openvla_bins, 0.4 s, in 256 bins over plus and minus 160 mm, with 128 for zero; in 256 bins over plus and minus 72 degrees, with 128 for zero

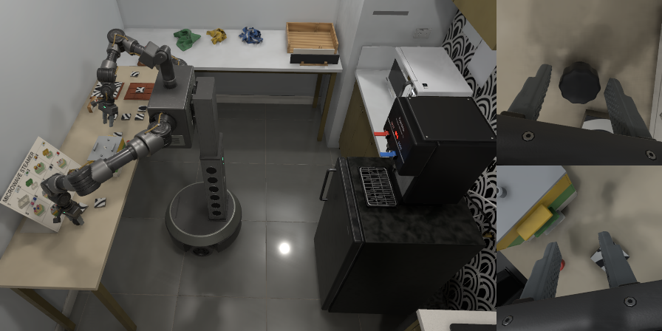R -818 -246 2005, -20 85 49, -84 -41 35, 40. L -868 277 1737, 0 65 76, -92 -29 25, 57. Base. Camera 1522, 0 -65 -76

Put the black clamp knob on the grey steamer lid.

128 128 128 128 128 128 93 128 128 128 128 128 128 89 128 128 128
